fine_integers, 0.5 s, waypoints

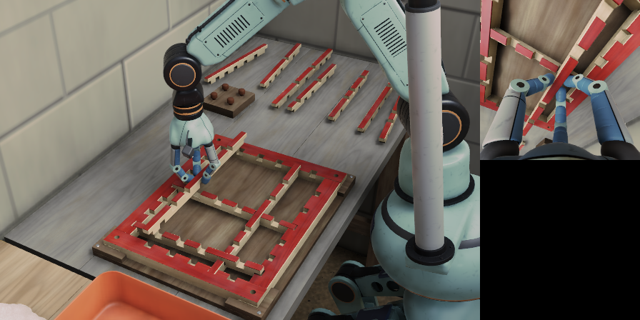R 370 254 78, -9 0 -100, 100 0 -9, 15, tips 0 -18 147, 11 9 145, -11 9 145. Base. Camera -245 1161 889, 40 -71 -58, -87 -49 0
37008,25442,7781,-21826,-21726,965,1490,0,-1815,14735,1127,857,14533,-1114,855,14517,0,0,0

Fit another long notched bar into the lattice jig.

37106,25738,6851,-21628,-21874,919,29,0,-971,14395,723,304,14251,-705,291,14226,-4,-7,1
